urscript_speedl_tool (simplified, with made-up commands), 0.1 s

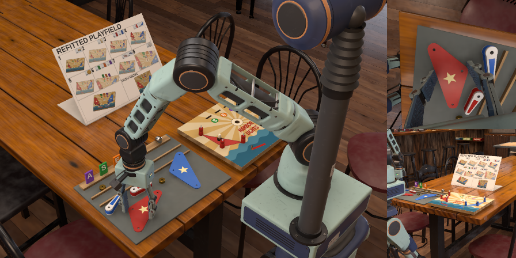R -164 1126 1064, 0 100 0, -95 0 32, 72. Base. Camera 1154, 0 61 79, 100 0 0

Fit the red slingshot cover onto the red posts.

speedl(in_tool([0.000, 0.000, -0.090, 0.00, 0.00, 0.00]), a=5)
rq_move(139)
set_base([0.000, 0.000, 0.00])
